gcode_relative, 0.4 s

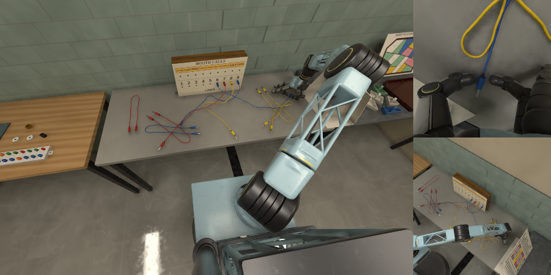R 752 -540 5, 9 0 -100, 63 78 5, 26, tips 0 -26 158, 30 122 159, 0 24 160, -30 124 158. Base. Camera 8 193 781, 52 -8 -85, -14 -99 0

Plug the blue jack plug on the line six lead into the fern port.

G91 G1 X-1.4 Y1.3 Z-1.7 A0.0 B0.0 C0.0 S17.5
M100 (thumb) 0.0 4.4 0.2
M100 (middle) 0.0 -4.9 -0.1
